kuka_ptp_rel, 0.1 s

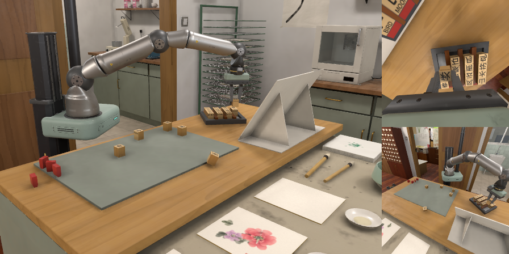R joints -16 59 11 44 -10 78 -85, 701 242 108, 0 -1 -100, -95 -32 1, 27. Torso joints 511. Base. Camera 835 -1341 468, -21 93 -30, 98 22 1

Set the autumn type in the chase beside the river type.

PTP_REL {A1 -0.20, A2 0.86, A3 0.00, A4 -0.36, A5 -0.13, A6 -0.57, A7 -0.12}
GRIP(0.3)
